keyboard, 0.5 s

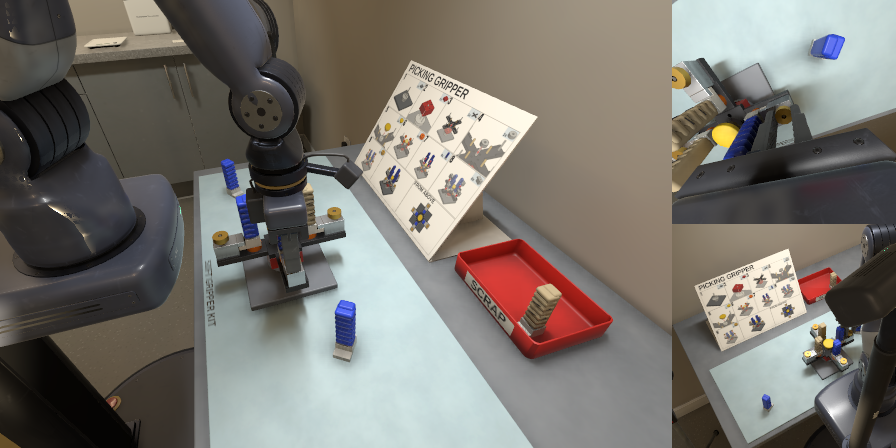R -72 337 368, 0 100 0, 20 0 -98, 22. Base. Camera 466, -2 61 80, 100 3 0

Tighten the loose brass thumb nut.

> a1 q1 z12
